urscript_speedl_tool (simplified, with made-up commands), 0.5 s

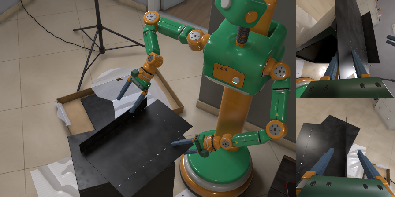R -99 1303 1127, -54 73 -42, -63 -3 77, 80. L 120 1447 997, -87 46 18, -37 -84 39, 38. Camera 2093, 0 75 66, 100 0 0

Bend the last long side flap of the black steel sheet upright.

right: speedl(in_tool([0.000, 0.001, 0.000, 0.00, 0.00, 0.00]), a=5)
right: rq_move(1)
left: speedl(in_tool([0.008, 0.022, -0.013, 0.00, 0.01, 0.00]), a=5)
left: rq_move(212)
